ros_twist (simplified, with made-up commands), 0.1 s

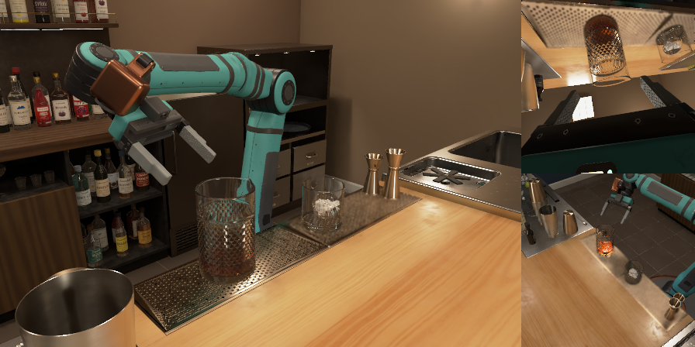R 318 -310 176, 75 28 -60, -35 94 0, 110. Camera 877 -658 392, -70 63 -34, 67 74 0

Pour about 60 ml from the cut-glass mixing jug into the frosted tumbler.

twist: {linear: {x: 0.037, y: 0.023, z: -0.050}, angular: {x: 0.00, y: 0.00, z: 0.00}}
gripper: {position: 0.110}
